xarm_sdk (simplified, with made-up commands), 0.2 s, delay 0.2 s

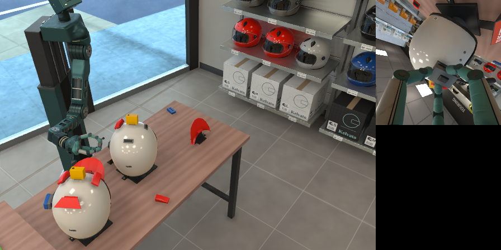R 298 -433 186, 97 23 -12, -23 97 0, 33, tips 0 -22 150, 23 13 151, -23 13 151. Base. Camera 998 -1718 1424, -14 77 -62, 99 17 -1
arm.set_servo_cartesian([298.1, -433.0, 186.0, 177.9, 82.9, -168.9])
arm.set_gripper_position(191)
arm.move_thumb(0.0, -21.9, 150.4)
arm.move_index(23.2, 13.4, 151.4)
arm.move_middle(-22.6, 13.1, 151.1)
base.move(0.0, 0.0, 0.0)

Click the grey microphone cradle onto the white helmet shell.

arm.set_servo_cartesian([328.4, -426.6, 184.7, 174.4, 83.2, -172.3])
arm.set_gripper_position(107)
arm.move_thumb(0.0, -3.8, 141.5)
arm.move_index(-10.8, -1.6, 129.4)
arm.move_middle(11.4, -0.9, 130.1)
